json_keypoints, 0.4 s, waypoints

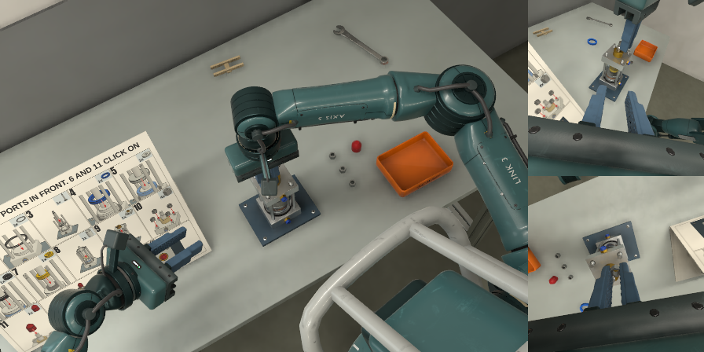R 470 5 192, 1 0 -100, 8 100 0, 12. L 422 180 223, 30 -83 -47, -94 -34 0, 28. Base. Camera 43 138 1019, 46 -14 -88, -47 -88 -11
{"right": {"points": [469.6, 5.1, 311.7, 469.2, -10.7, 191.6, 471.8, 21.4, 191.7]}, "left": {"points": [386.0, 279.5, 279.9, 399.3, 171.8, 223.3, 444.7, 188.3, 223.2]}, "base": [0.0, 0.0, 0.000]}

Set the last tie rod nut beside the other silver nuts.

{"right": {"points": [508.3, -55.8, 302.3, 501.0, -61.6, 182.2, 517.0, -49.6, 182.3]}, "left": {"points": [386.0, 279.3, 280.0, 399.4, 171.7, 223.3, 444.8, 188.2, 223.2]}}
